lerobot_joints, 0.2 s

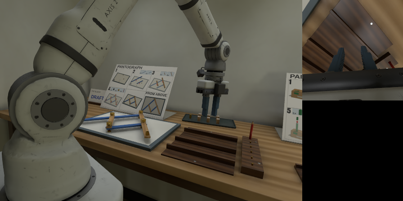R joints 4 27 101 0 53 -75, 588 -39 881, -1 0 -100, 94 -34 -1, 34. Torso joints 394. Camera -25 -360 1038, 68 71 -18, 73 -68 5
{"j1.pos": 4.3, "j2.pos": 27.2, "j3.pos": 100.8, "j4.pos": 0.2, "j5.pos": 52.6, "j6.pos": -74.8, "grip.pos": 31, "t1.pos": 393.7}

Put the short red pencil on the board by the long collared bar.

{"j1.pos": 5.9, "j2.pos": 29.4, "j3.pos": 97.1, "j4.pos": -3.7, "j5.pos": 52.8, "j6.pos": -98.9, "grip.pos": 31, "t1.pos": 393.7}
